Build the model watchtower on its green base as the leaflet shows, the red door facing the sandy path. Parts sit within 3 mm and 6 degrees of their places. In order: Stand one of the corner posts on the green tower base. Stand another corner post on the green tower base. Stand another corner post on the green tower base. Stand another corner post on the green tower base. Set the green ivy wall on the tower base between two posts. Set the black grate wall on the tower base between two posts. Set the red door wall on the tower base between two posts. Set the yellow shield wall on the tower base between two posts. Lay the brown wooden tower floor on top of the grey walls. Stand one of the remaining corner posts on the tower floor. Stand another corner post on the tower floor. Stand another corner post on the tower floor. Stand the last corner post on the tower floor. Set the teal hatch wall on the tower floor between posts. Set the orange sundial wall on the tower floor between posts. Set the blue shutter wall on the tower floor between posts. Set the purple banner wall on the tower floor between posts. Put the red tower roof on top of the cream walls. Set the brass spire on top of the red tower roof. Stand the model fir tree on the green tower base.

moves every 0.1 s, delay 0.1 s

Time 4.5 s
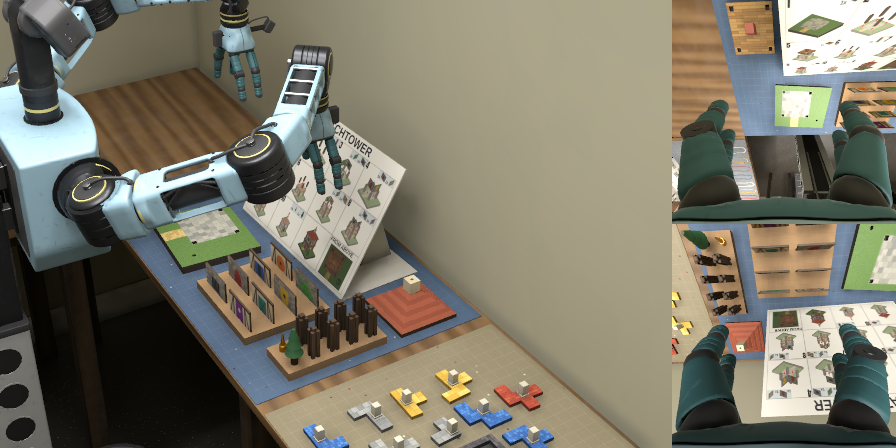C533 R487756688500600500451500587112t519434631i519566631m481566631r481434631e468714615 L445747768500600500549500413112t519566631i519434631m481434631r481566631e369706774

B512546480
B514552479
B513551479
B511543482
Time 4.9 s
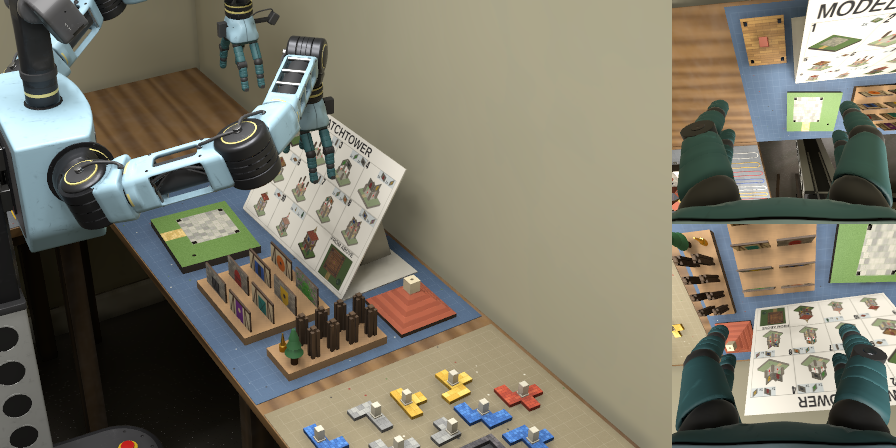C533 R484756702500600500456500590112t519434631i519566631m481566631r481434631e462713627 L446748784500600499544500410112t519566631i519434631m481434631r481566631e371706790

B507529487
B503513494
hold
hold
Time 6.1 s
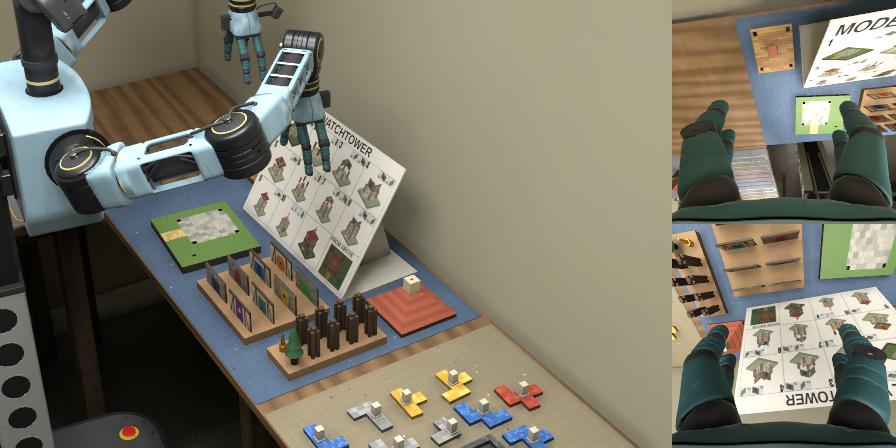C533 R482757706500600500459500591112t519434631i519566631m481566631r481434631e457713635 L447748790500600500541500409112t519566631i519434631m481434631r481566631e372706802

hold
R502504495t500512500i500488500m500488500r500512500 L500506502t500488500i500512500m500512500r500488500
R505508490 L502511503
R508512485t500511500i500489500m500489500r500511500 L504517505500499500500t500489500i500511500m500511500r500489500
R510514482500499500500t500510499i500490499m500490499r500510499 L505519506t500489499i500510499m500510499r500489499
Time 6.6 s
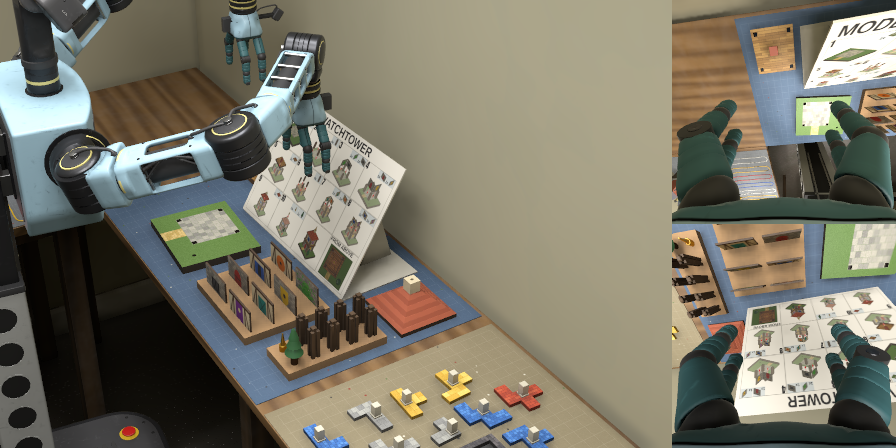C533 R483758705500600500459500591095t519445631i519556632m481556632r481444632e457714634 L447750790500600500541500409095t519555631i519444632m481444632r481556631e372706803

R512516478t500511500i500490500m500490500r500510500 L506523508500498500500t500489500i500511500m500511500r500489500
R514518475500498500500t500511500i500489500m500489500r500511500 L506526509500498500500t500489500i500511500m500511500r500489500
R515519473t500512500i500489500m500489500r500511500 L507528511500497500500t500488500i500512500m500512500r500488500
R517520471500498500500t500511500i500489500m500489500r500511500 L508530511500497499500t500488500i500511500m500511500r500489500
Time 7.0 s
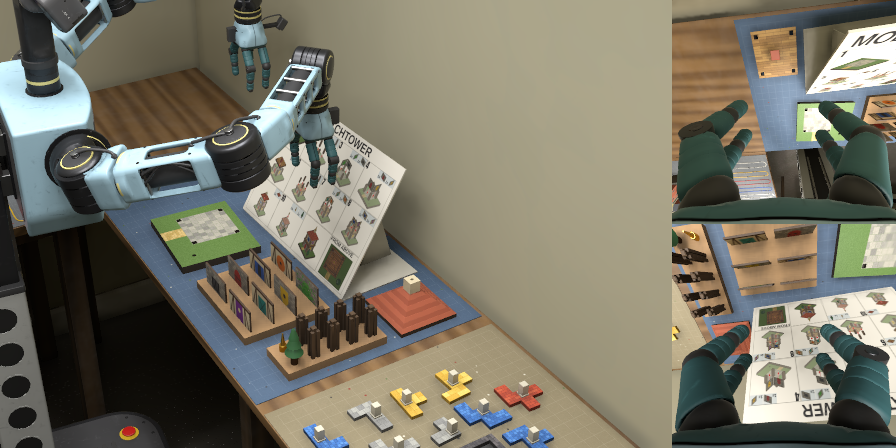C533 R488763699500600500458500591070t519458631i519544631m481544631r481456631e457717630 L449757793499600500543500410070t519542631i519456631m481456631r481544631e374709803

R517520471500498500500t500512500i500489500m500489500r500511500 L508531512500497499500t500488500i500511500m500511500r500489500
R517520471500498500500t500512500i500488500m500488500r500512500 L508531512501496499500t500489500i500512500m500512500r500488500
R517520471500497499500t500512500i500488500m500488500r500512500 L508531512501496500500t500495500i500511500m500511500r500489500
R517520471t500506500i500488500m500488500r500512500 L508532511501496500500t500496500i500505500m500505500r500495500
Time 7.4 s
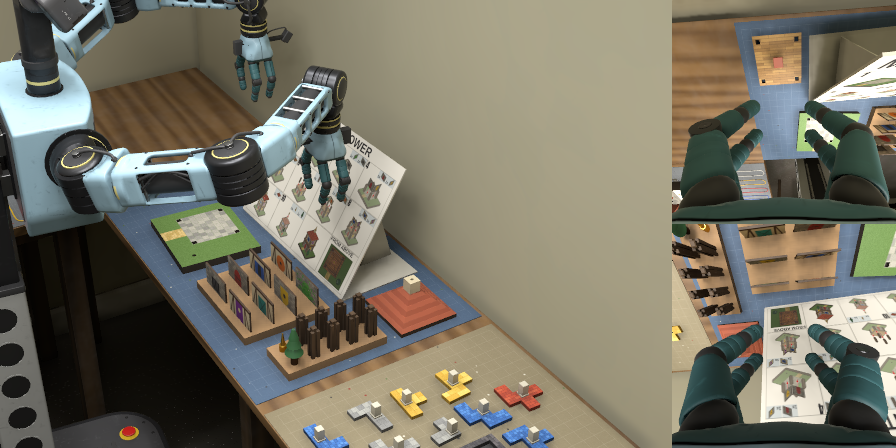C533 R493769691499600500456500590042t519473631i519531632m481531632r481469632e457720624 L452766797500600500546500411042t519528631i519469631m481469631r481531631e375713804

R517520471500497500500t500506500i500494500m500494500r500506500 L508532511500496500500i500502499m500502499
R517521471499497500500i500494500m500494500r500506500 L507532511500497499500t500493499i500507498m500507498r500493498
R517520471500497500500t500504499i500494498m500494498r500506498 L506533510500497499500t500499500i500501500m500501500r500499500
R516521472t500510497i500485495m500485495r500515495 L505533509500497499500t500501500i500501500m500501500r500499500
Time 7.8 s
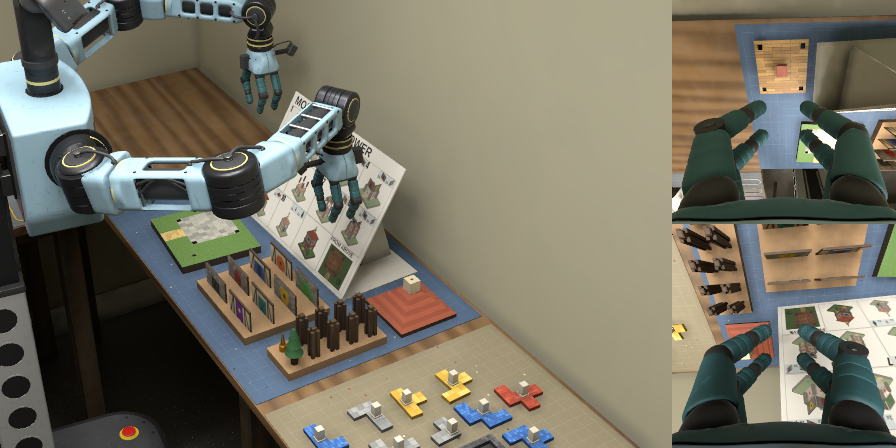C533 R499775682500600500453500588026t519480631i519522632m481522632r481478632e456723619 L455776800499600500550500413031t519523631i519475630m481475630r481525631e378717804

R516521472500498499500t500501500i500498500m500498500r500502500 L504532508
R516521472500497499500t500498501 L504530506500498500500
R516522472 L503526505e508509496
R516523473500497500500 L501522503
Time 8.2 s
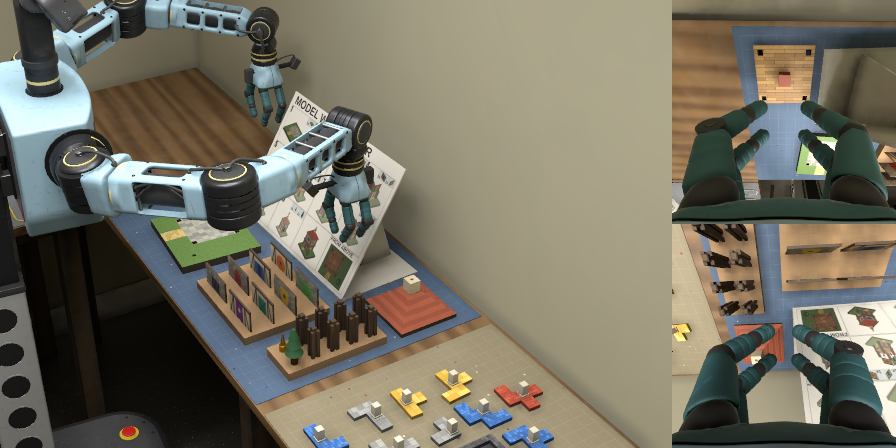C533 R504782674500600500451500587019t519482631i519517631m481517631r481483631e455726615 L457786803500600500552500414034t519525631i519475631m481475631r481525631e380722804

R515524474 L500519502501499499500
R514525475499498500500 L499516501
R513525478 L499511500
R511526480 L499506500
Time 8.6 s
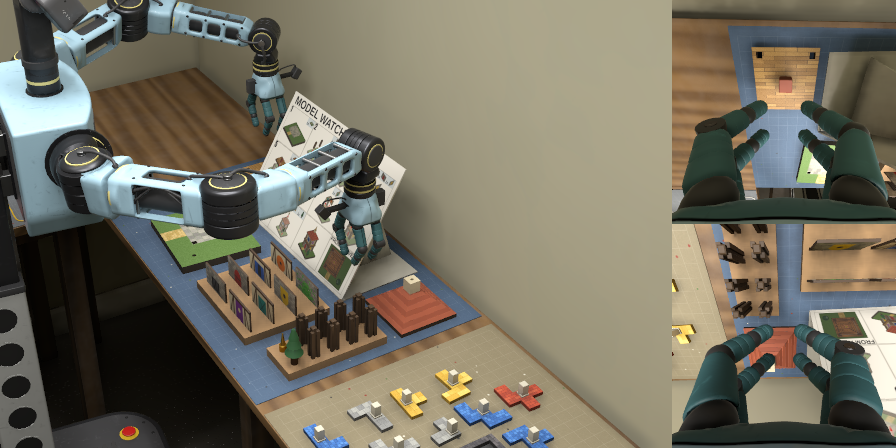C533 R509789666499600500449499586021t519481631i519518631m481518631r481482631e454729613 L457792804500600500553500415034t519525631i519475631m481475631r481525631e381724803

R509524484500499499500 L499503500
R507523487
R504520491
R502518494
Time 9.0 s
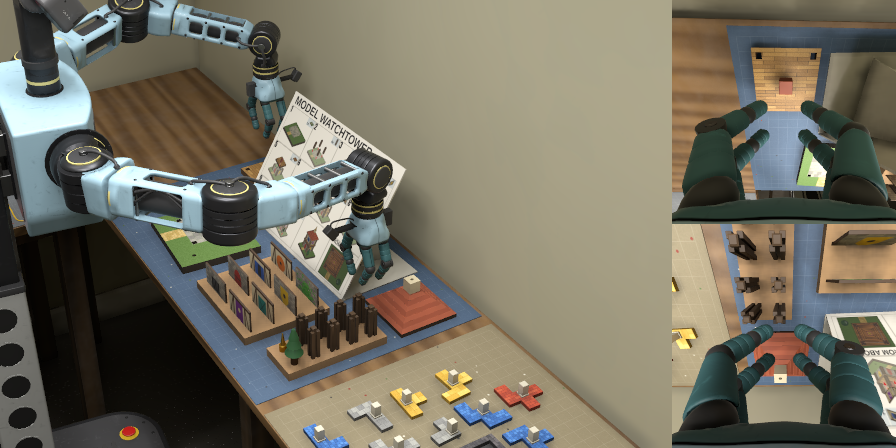C533 R513797661500600500448500585021t519481631i519519631m481519631r481481631e454732612 L457793804500600500553500415034t519525631i519475631m481475631r481525631e381724803

R500514497
R500510498
hold
hold
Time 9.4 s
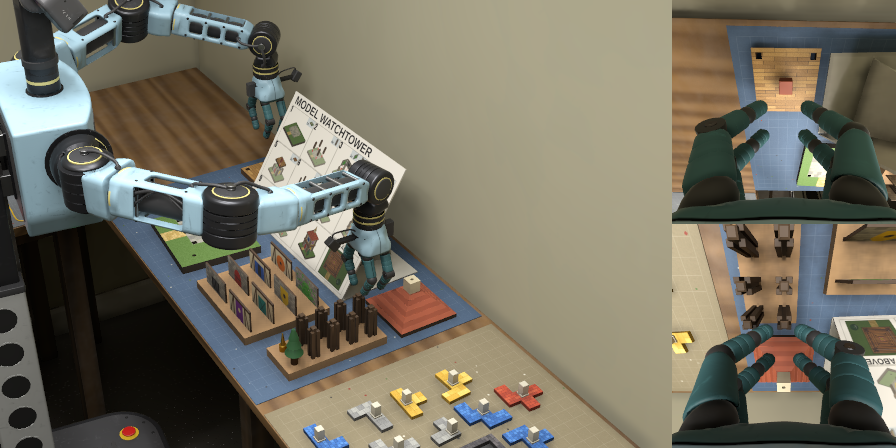C533 R513802660500600500448500585021t519481631i519519631m481519631r481481631e454734612 L457793804500600500553500415034t519525631i519475631m481475631r481525631e381724803

hold
R499500500
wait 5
R498498500
R497498500 L497499499
hold
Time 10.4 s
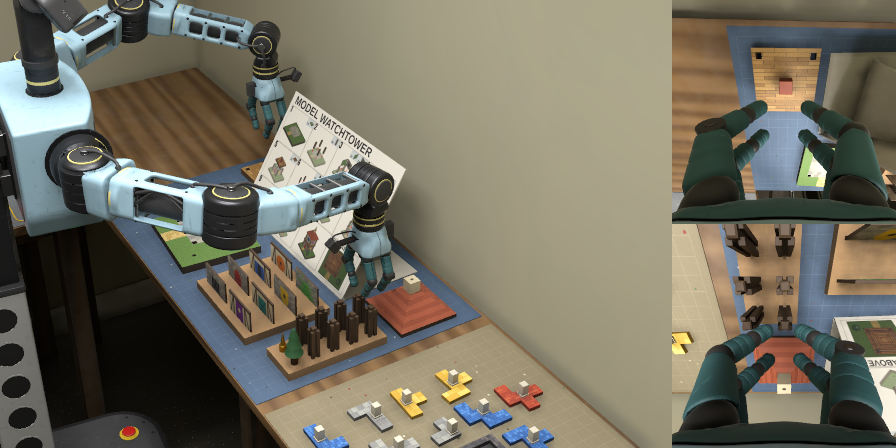C533 R513802660500600500448500585021t519481631i519519631m481519631r481481631e454734612 L457793804500600500553500415034t519525631i519475631m481475631r481525631e381724803

hold
hold
hold
R499506500
R499513501
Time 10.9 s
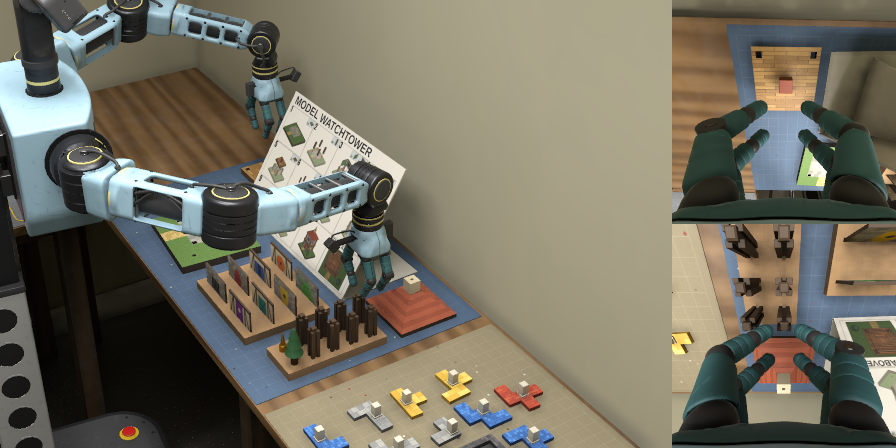C533 R513802660500600500448500585021t519481631i519519631m481519631r481481631e454734612 L457793803500600500553500415034t519525631i519475631m481475631r481525631e381724803

R499518501e504503507
R499519501t500505500i500495500m500495500r500505500
R498514500
R498509500t500505500i500495500m500495500r500505500
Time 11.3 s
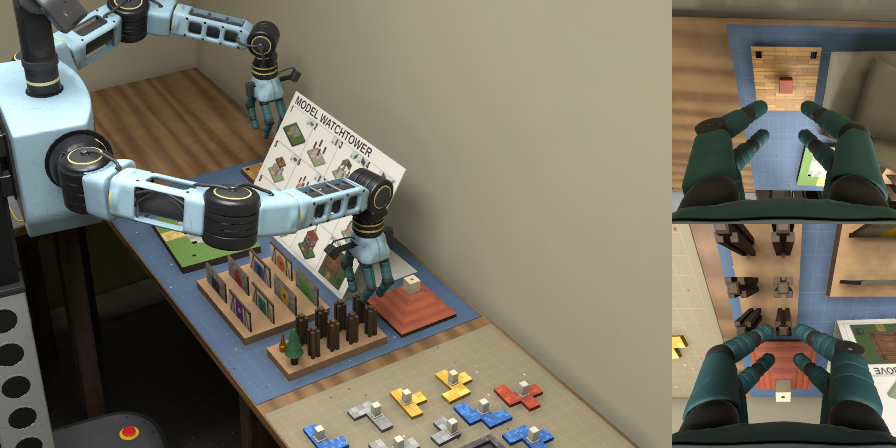C533 R513806660500600500448500585019t519482631i519518631m481518631r481482631e455735613 L457793803500600500553500415034t519525631i519475631m481475631r481525631e381725803

Rt500507497i500490496m500490496r500510496
Rt500513494i500479490m500481491r500519491
Rt500515493i500476488m500479489r500521489
Rt500513494i500479490m500487493r500513493
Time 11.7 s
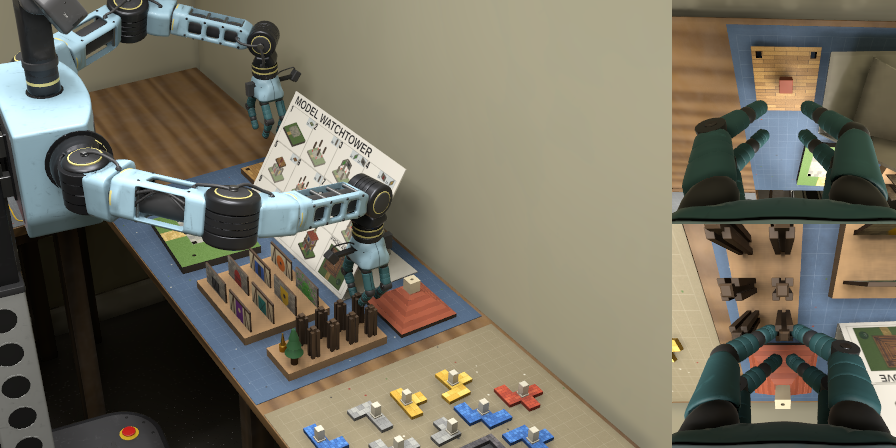C533 R513809660500600500448500585012t519486631i519515631m481507628r481493628e455735613 L457793803500600500553500415034t519525631i519475631m481475631r481525631e381725803

Rt500512495m500489495r500511495
Ri500480491m500490495r500510495
R499498499
R499491500i500481491
R496481502t500511495
